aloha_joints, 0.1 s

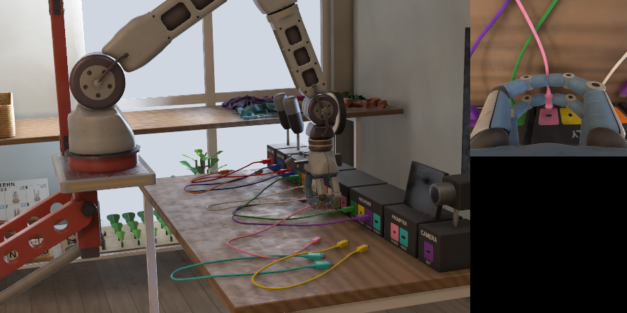R joints 8 49 109 1 20 -99, 783 -72 23, 1 1 -100, 0 100 1, 0, tips 18 -7 129, 18 5 128, -18 12 131, -18 -12 132. Torso joints 446. Base. Camera 85 -1744 527, 27 94 -20, 96 -28 -3
[0.141, 0.864, 1.910, 0.019, 0.358, -1.725, 0.00, 0.018, -0.007, 0.129, 0.018, 0.005, 0.128, -0.018, 0.012, 0.131, -0.018, -0.012, 0.132, 0.446, 0.000, 0.000, 0.000]

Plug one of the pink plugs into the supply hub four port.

[0.141, 0.864, 1.911, 0.018, 0.348, -1.724, 0.00, 0.018, 0.012, 0.113, 0.018, -0.022, 0.103, -0.018, -0.023, 0.100, -0.018, 0.024, 0.100, 0.446, 0.000, 0.000, -0.001]
